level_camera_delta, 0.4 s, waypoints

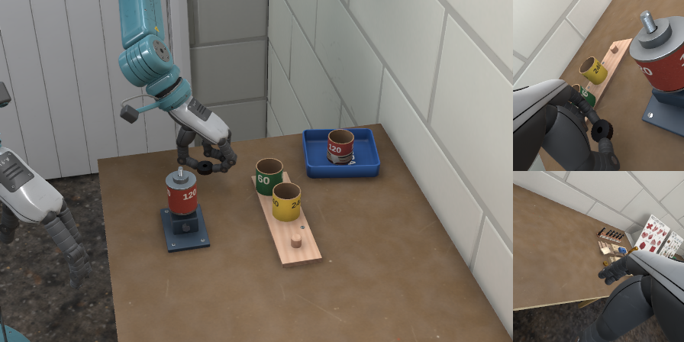R -245 655 694, 0 100 0, 85 0 -53, 96, tips 15 -12 123, 21 106 124, 4 106 125. L -82 873 1136, 0 100 0, -97 0 26, 14, tips 18 -24 108, 18 -62 109, 7 -44 67. Base. Camera 916, 0 61 79, 100 0 0

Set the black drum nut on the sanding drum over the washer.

R500500500 L488404465500473500486t500496498i501510495m500500496 B500500500
